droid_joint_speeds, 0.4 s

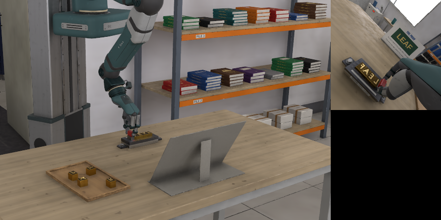R joints 24 89 136 -82 -1, 273 -80 53, 0 -1 -100, 91 -41 0, 10, tips 16 29 124, 16 64 125, 7 45 63. Torso joints 935. Base. Camera 1153 -1647 676, -41 87 -29, 90 43 2

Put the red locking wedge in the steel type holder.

[0.00, 0.01, -0.01, 0.00, 0.00, 0.83, -0.003, -0.050, 0.011, -0.002, 0.050, 0.013, 0.000, 0.000, 0.000, 0.000, 0.000, 0.000, 0.000]
